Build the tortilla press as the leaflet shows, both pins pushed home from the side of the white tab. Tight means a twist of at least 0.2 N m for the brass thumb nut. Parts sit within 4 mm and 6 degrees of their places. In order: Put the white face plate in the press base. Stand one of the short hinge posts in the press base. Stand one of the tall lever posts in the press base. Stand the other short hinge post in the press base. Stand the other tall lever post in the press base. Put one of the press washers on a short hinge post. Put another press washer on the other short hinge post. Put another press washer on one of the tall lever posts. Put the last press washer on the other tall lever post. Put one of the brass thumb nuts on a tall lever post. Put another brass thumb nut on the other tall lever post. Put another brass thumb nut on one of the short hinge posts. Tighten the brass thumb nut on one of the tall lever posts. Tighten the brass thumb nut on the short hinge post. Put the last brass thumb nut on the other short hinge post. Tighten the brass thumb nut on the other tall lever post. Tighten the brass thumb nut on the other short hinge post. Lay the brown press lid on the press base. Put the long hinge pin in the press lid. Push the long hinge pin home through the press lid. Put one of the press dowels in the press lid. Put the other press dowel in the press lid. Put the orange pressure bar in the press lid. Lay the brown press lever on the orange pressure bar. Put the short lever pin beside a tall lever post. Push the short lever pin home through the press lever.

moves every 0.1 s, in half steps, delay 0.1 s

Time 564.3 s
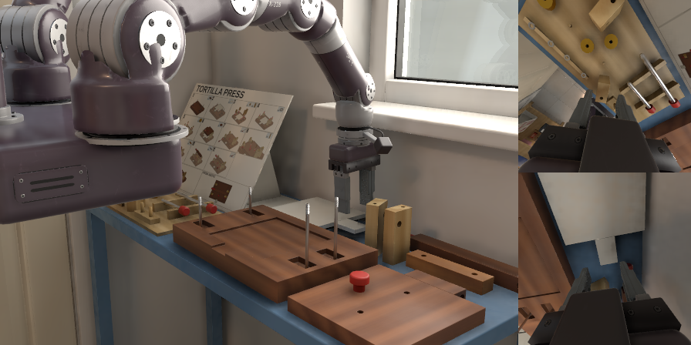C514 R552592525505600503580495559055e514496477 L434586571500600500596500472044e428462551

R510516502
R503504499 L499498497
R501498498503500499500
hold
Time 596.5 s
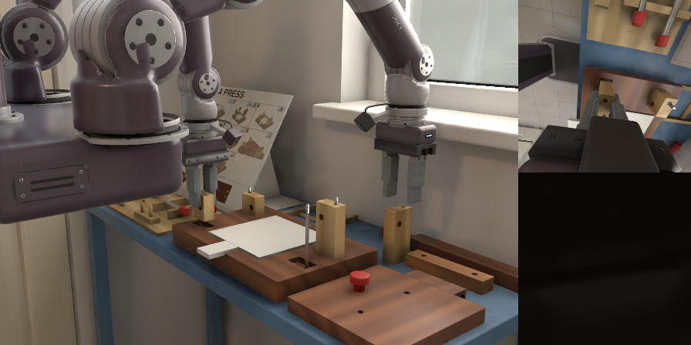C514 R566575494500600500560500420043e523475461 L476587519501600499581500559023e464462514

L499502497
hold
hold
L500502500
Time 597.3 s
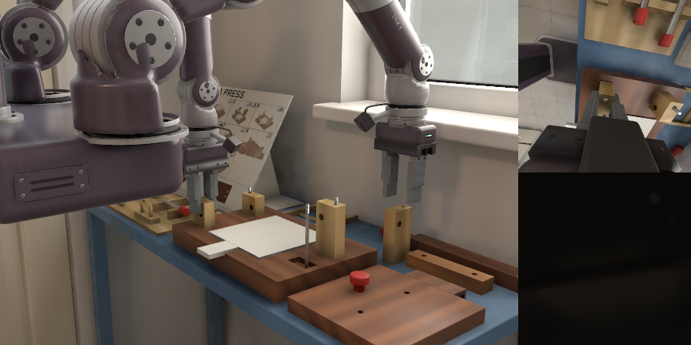C514 R566575494500600500560500420043e523475461 L476590519501600499581500559023e463465514

L498506499
hold
hold
hold
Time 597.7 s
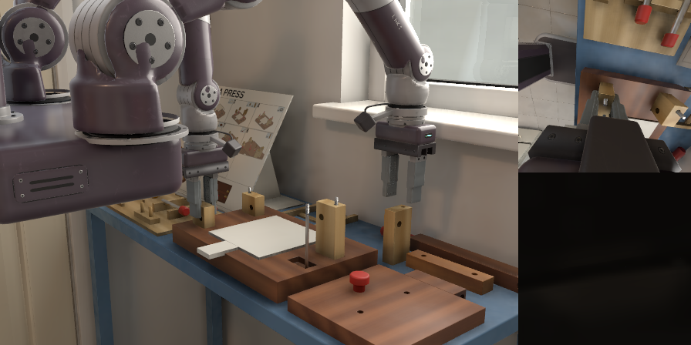C514 R566575494500600500560500420043e523475461 L476591519501600499581500559023e463466514

R496508500500502500500
R495520502
R495530502503502499500
R493536502
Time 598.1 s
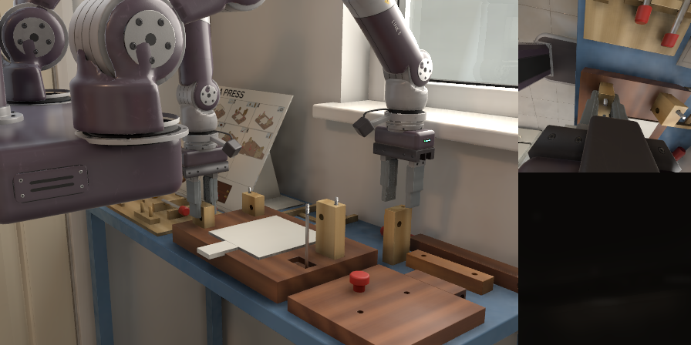C514 R566580495500600501559500419043e524478462 L476591519501600499581500559023e463466514

R496532500
R498524499500500500500
R498512499
hold
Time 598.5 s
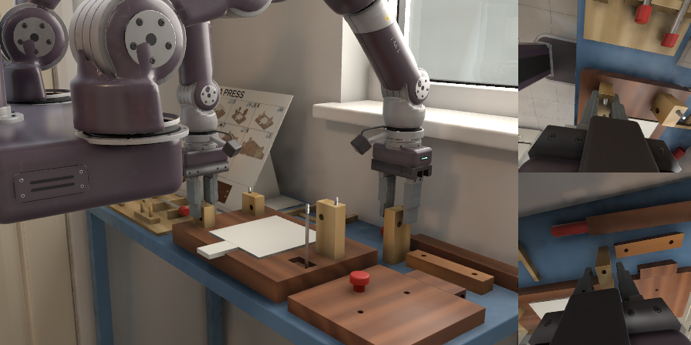C514 R565585495500600501559501419043e525482463 L476591519501600499581500559023e463466514

hold
R499496497500500500460
R499498497500500500460
R498498499500500500468
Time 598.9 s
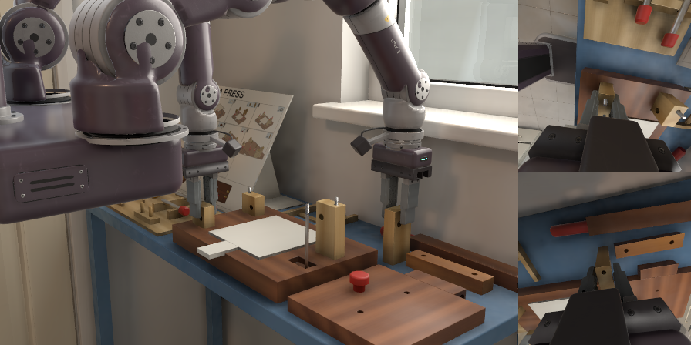C514 R565585495500600501559501419024e525482462 L476591519501600499581500559023e463466514

hold
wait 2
R498484499 L499500497500500500517
R496468499 L498498499
R490448492 L498486499
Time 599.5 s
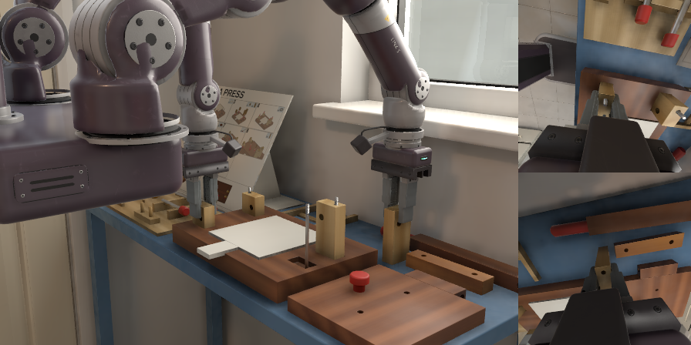C514 R565583495500600501559501419024e524479462 L476591519501600499581500559041e463466514

R483428487 L498470499
R475406482 L498458499
R467390479500502500500 L497450503
R462384475499506502500 L485460516
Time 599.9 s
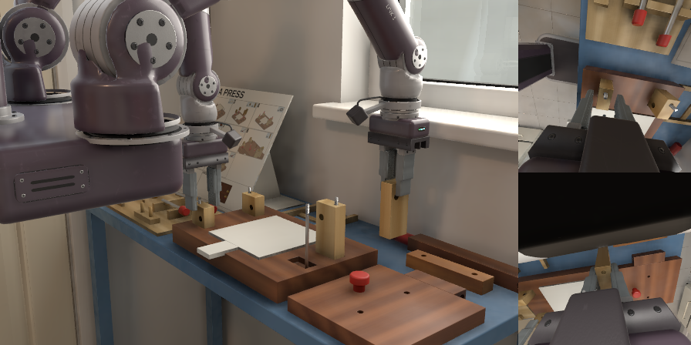C514 R561566492501600501558501419024e517463457 L476584519501600499581500559040e460458514

R454388470497518501500 L469476531500500500496
R437416463497550501500 L451496554
R421448459499582502500 L434510573502500501495
R415472459499598502500 L422518586
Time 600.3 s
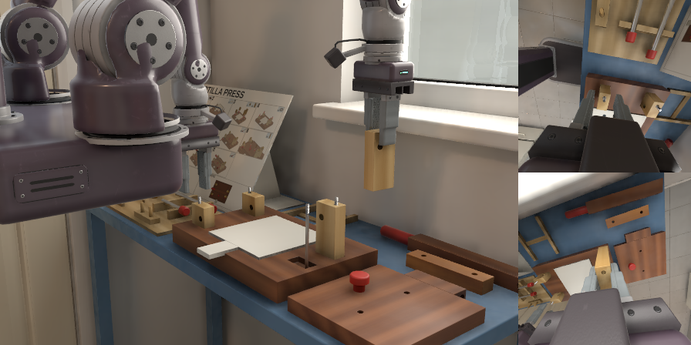C514 R550546484501600501534501406024e505446448 L468580528502600498581500559034e452456522

R415486459499604502500 L417520588
R414492456499606502500 L413520589
R418494458499604502500 L415520588501498503495
R427496461499594502500 L415522589503498503500
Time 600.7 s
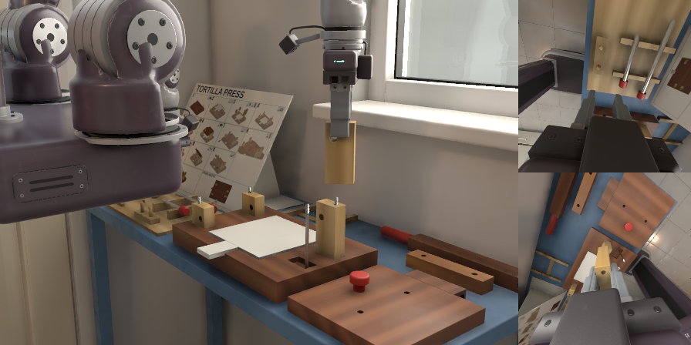C514 R532544475501600501458501409024e493437441 L451584547502600498581499559029e439460537

R437500468499580502500 L415522589
R461512479500550500500 L415520588
R483522489500522500500 L418520586503500503496
R495514496 L429522574
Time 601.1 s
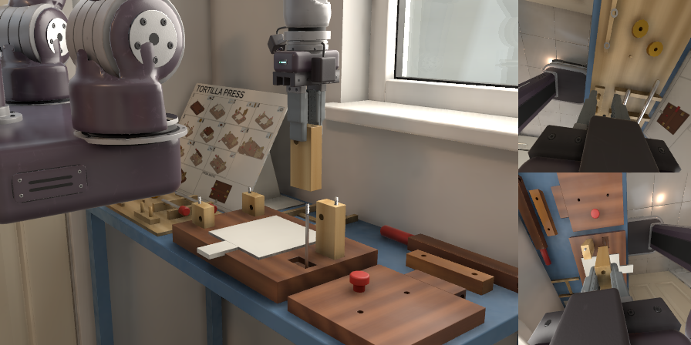C514 R521546470501600501420501440024e489435439 L433589567501600499581500559025e425466550

R499504497500502500500 L446524558
L468526533
L488526510
L496516500
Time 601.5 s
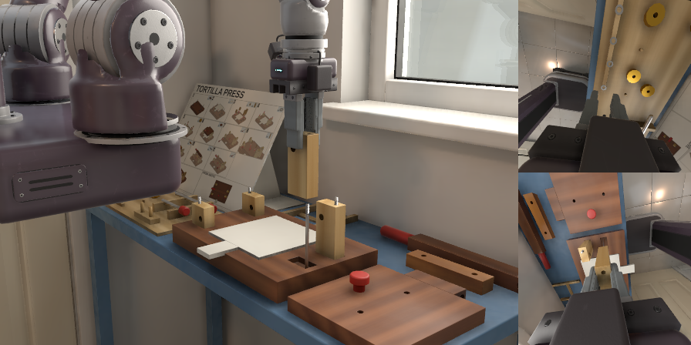C514 R520547470501600500419501442024e489436439 L423595578500600499581500559025e420473556

hold
hold
hold
hold
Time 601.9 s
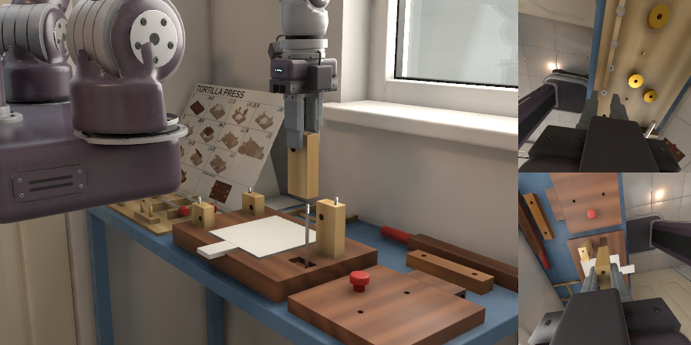C514 R520547470501600500419501442024e489436439 L423596578500600500581500559025e420473556

hold
R500498496 L501496496
hold
R500500496
hold
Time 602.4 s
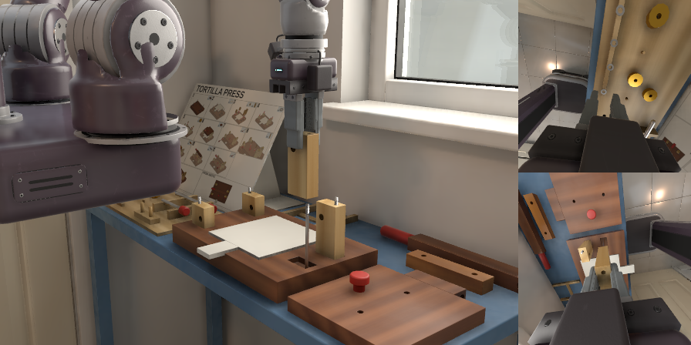C514 R520547469501600500419501442024e489436439 L423596578500600500581500559025e420473556

hold
R499506497
R499514497502502501500
R501514498
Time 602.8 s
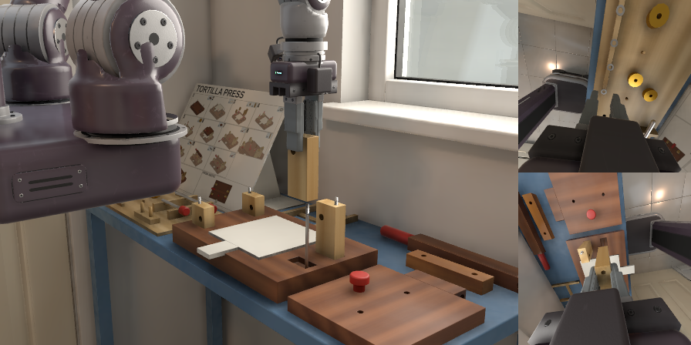C514 R520549469500600501418501442024e491437440 L423596578500600500581500559025e420473556

R501510498
R499508497
R499506497
R499504497
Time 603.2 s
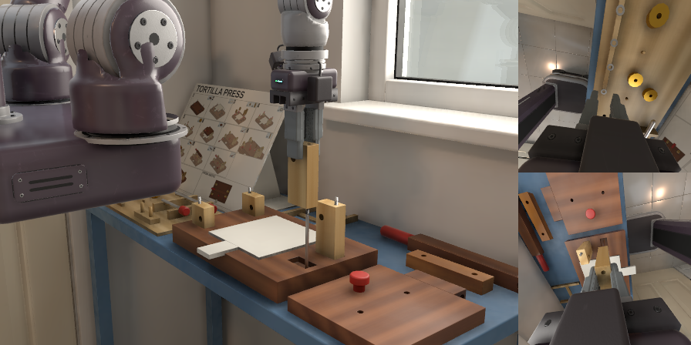C514 R521552470500600501418501442024e492438441 L423596578500600500581500559025e420473556

hold
hold
hold
R499510497
R499528497
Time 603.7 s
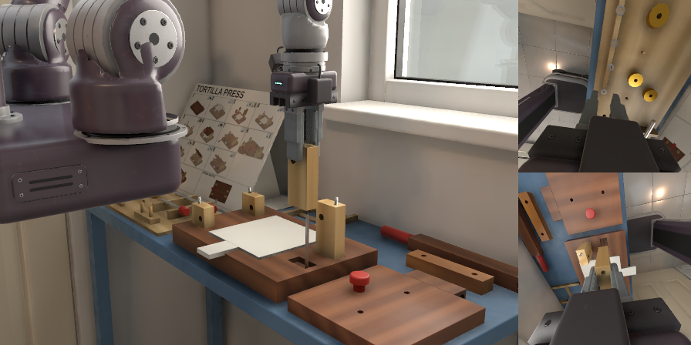C514 R521552470501600501418501442024e493438442 L423596578500600500581500559025e420473556

R499548497
R499562497
R499568497
R499568497502500501500
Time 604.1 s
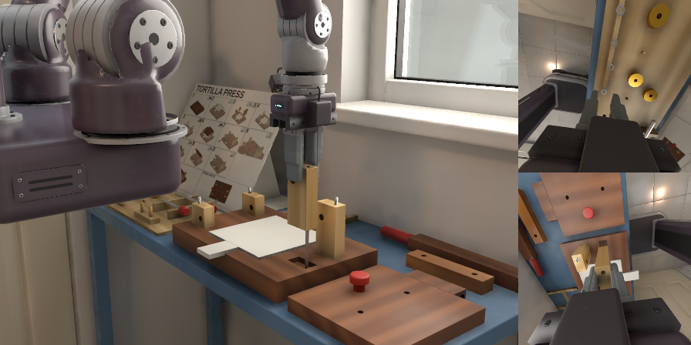C514 R521564470500600501418500442024e500446449 L423596578500600500581500559025e420473556

R498552495
R498536495
R499516497500500500500
R499502497
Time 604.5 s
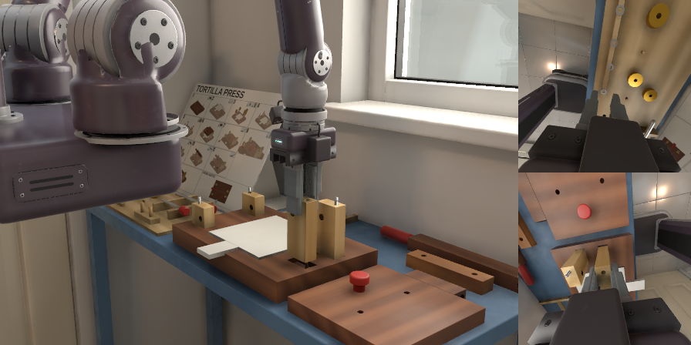C514 R521575470500600501418501442024e504452453 L423596578500600500581500559025e420473556

hold
hold
R499502497
R499504497
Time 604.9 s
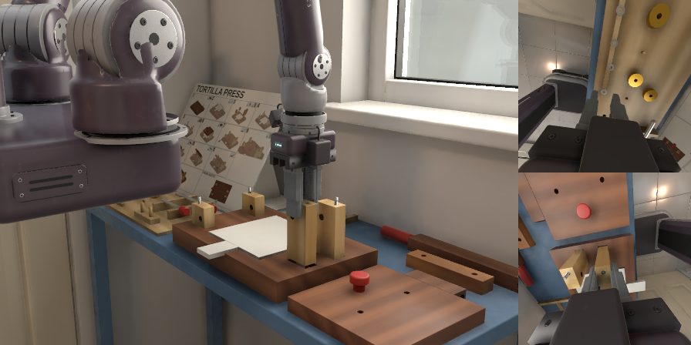C514 R521575470500600501418501442024e504452453 L423596578500600500581500559025e420473556

R499506497
R499508497
R501508498
R501508498499500502500
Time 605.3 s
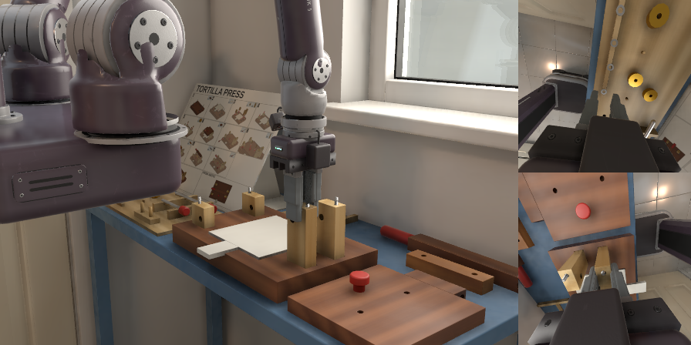C514 R521577470500600501418501442024e505454454 L423596578500600500581500559025e420473556

R500506496
R500504496
R499502497
hold
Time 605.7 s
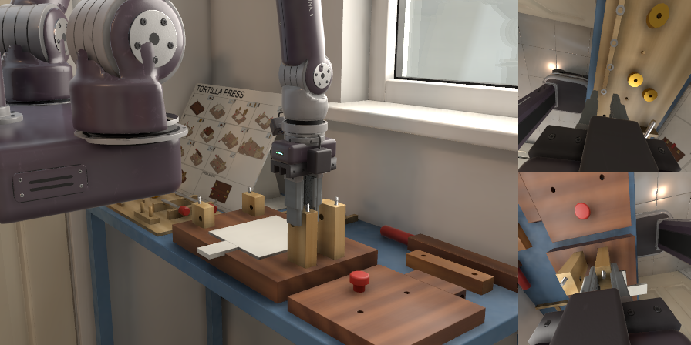C514 R521578470500600501418500442024e506455455 L423596578500600500581500559025e420473556

hold
L496510499
L496522500
L496526500
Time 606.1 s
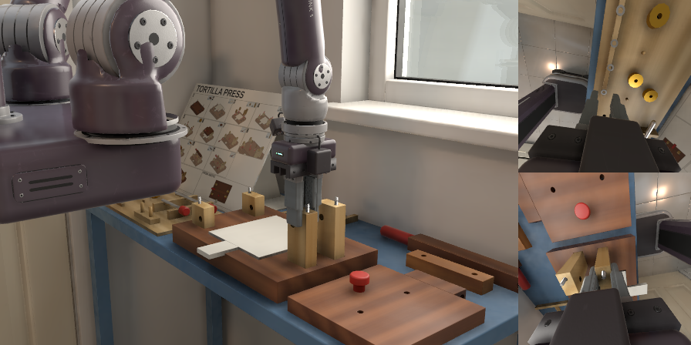C514 R521578470500600501418500442024e506455455 L423598578500600500581500559025e419475557

L497524497
L499512497
L501502498503498499500
hold
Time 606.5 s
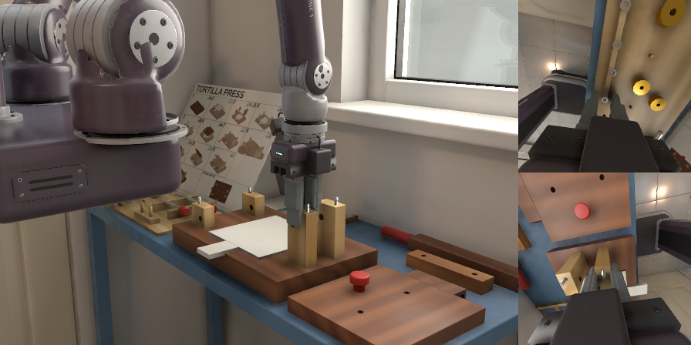C514 R521578470500600501418500442024e506455455 L422602578500600500581500559025e419479558

L499496497500500500500
hold
L499498497500500500475
hold
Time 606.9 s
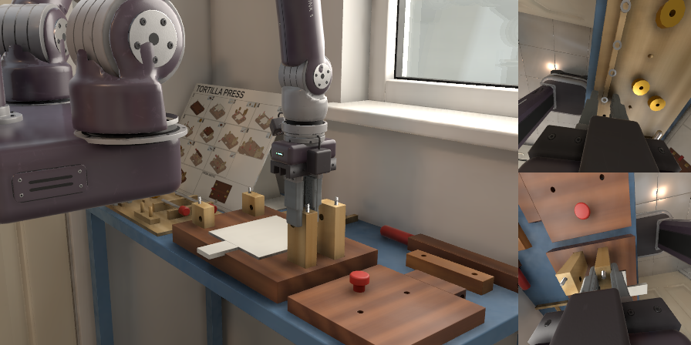C514 R521578470500600501418500442024e506455455 L422602578500600500580500560025e419478558

hold
hold
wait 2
R499500497500500500516 L501484498
R499498497 L506470496500504500500
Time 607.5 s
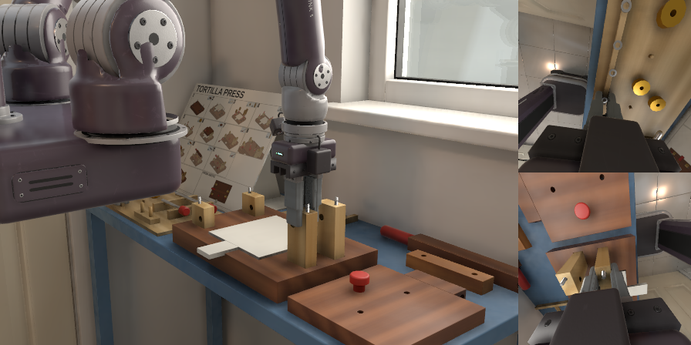C514 R521578470500600501418500442024e506455455 L422602578500600500580500560011e419477558

R500488496 L530466484500518500500
R501474496 L557470468500534500500
R501460498 L582470454500548500500
R501452496500498500500 L598470445500560500500
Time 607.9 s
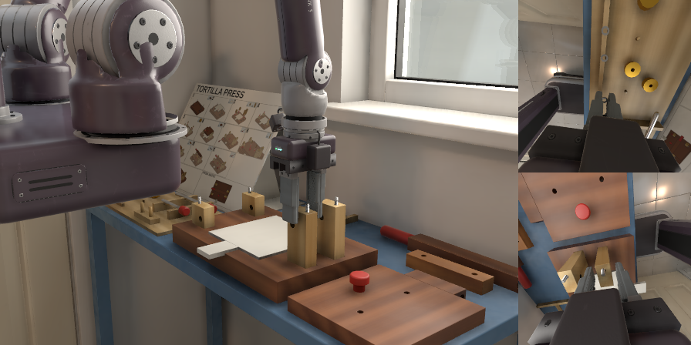C514 R521575469500600501418500442040e503451452 L431595573500600501590500544011e428471552

R508456486500488500500 L606468442498564499500
R515462472500472500500 L609468439498566499500
R529474451500444500500 L609468439498566499500
R541486432500422500500 L609468439498566499500
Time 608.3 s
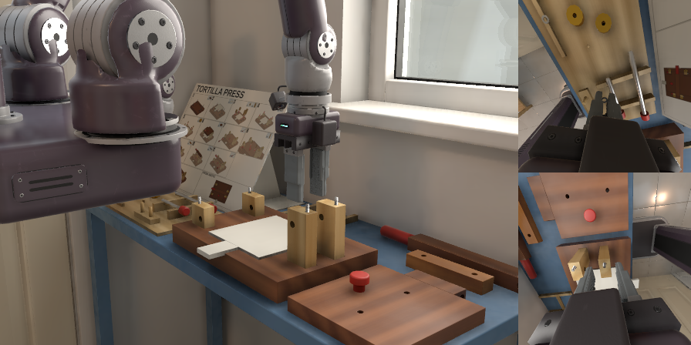C514 R523566465500600501429501430040e502445445 L454589561499600501600501497011e445465541

R548490418499408502500 L611468439497566497500
R550490414498404499500 L610468441497566497500
R550488414498402499500 L610468441498566499500
R549488416498404499500 L606470442498564499500
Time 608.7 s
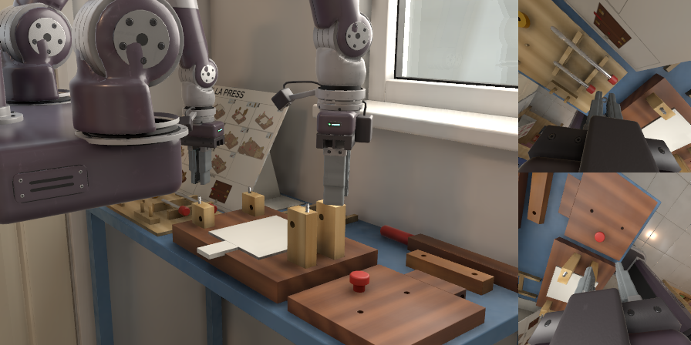C514 R534563448500600501490501400040e507444433 L478582549499600501586501449011e457462528

R544490423498412499500 L595476448496558499500
R538492435498426499500 L578484457498548499500
R528494455499448497500 L548502475499530497500
R514496473499468497500 L521516491499512497500
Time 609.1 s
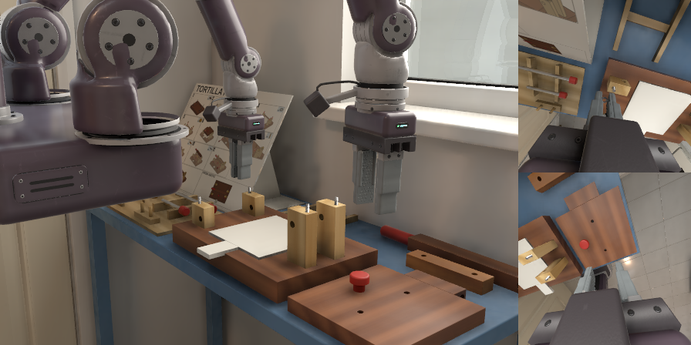C514 R544561433499600501549501413040e510444425 L498578538499600501560501420011e464463521

R505496487498484499500 L505514498
hold
L498500499500502500500
hold
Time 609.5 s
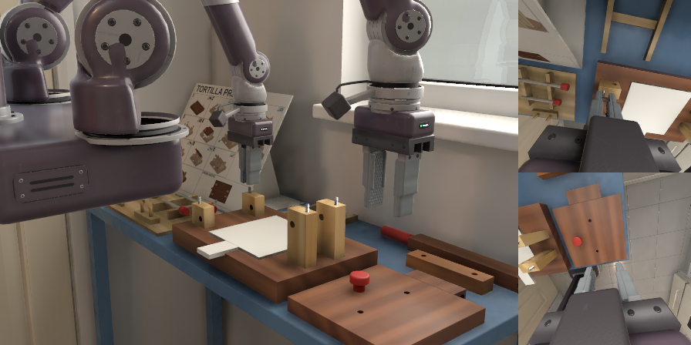C514 R545561430500600500558501419040e511444424 L499580538500600500558500418011e465465521

hold
hold
R497498503 L497498503
hold
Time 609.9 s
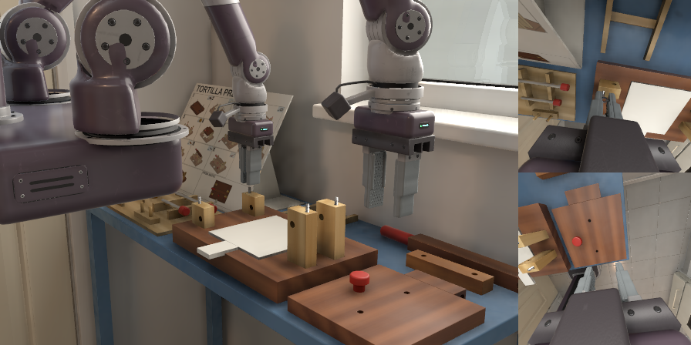C514 R545561430500600500558500419040e511444424 L499580538499600500557500418011e465465521

hold
hold
L497508501498498499500
L497516503
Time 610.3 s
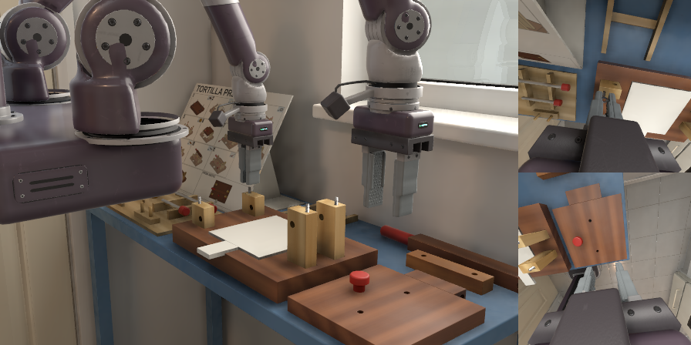C514 R545561430500600500558500419040e510444424 L499581538500600499558500418011e466466521

R497498501 L497516501501498498500
L497514501501498498500
L498512499
L497514501
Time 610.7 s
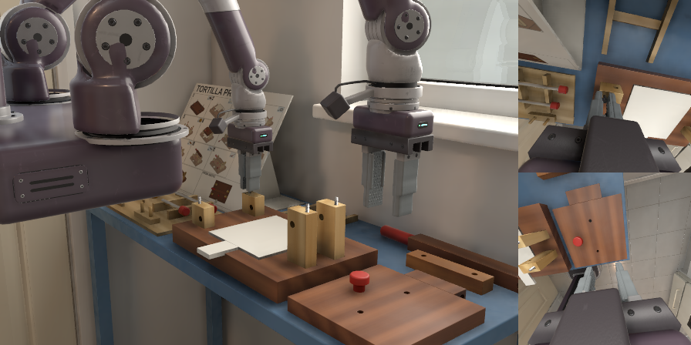C514 R545561430500600500558500419040e510444424 L499584539500600499559499419011e467468522

L497508501
hold
hold
hold
L498498499500500500510
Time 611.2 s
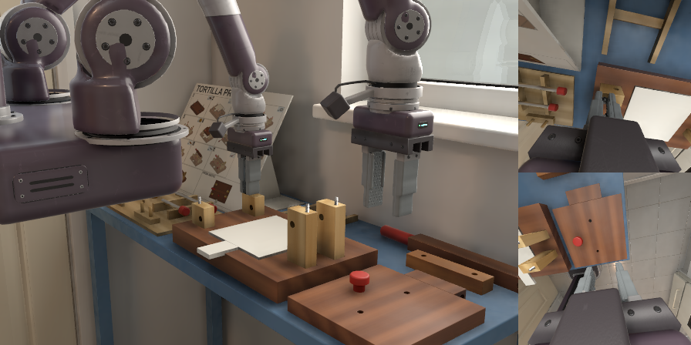C514 R545561431500600500558500419040e510444424 L499586539500600499559499419011e467469522

L498498499500500500509
hold
hold
L497496501
L497484501
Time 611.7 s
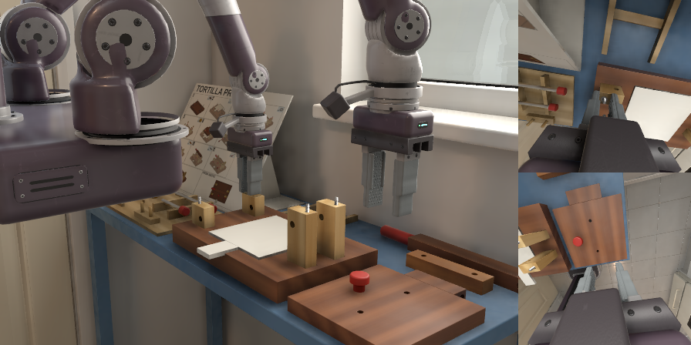C514 R545561431500600500558500419040e510444424 L499585539500600499559499419020e467469522

L495472502500498500500
L479472511500490500500
L457480522500480500500
L432494538500464500500
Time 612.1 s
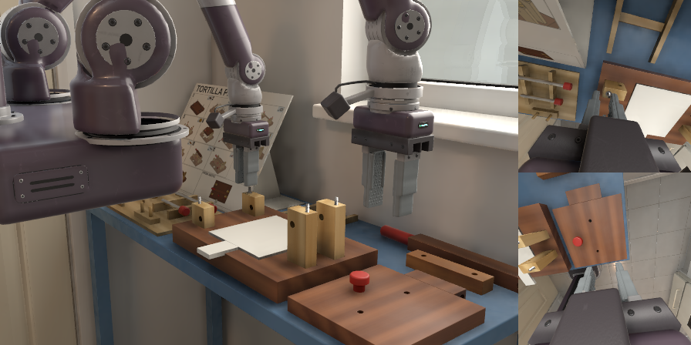C514 R545561430500600500558500419040e510444424 L494580541500600500565499424020e463464523

L410506556500452500500
L397512563500444500500
L392516564499442502503
L392516564501442503500
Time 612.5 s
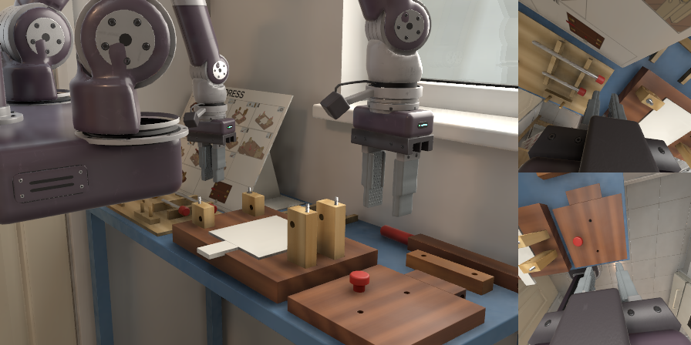C514 R545561431500600500558500419040e510444424 L473583554501600499590499455020e452463534

L390516563501440503500
L390514563502442501500
L390514563501442503500
L390516565501440503500
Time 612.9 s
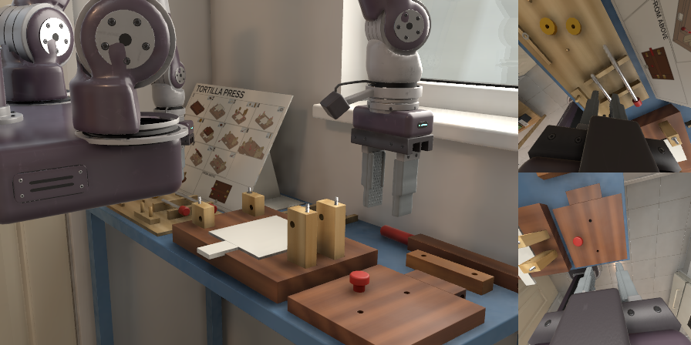C514 R545561431500600500558500419040e510444424 L449586568501600499600499499023e437465546

L389516567501440503500
L390514565501442503500
L395514563503444503503
L408518555503450503500
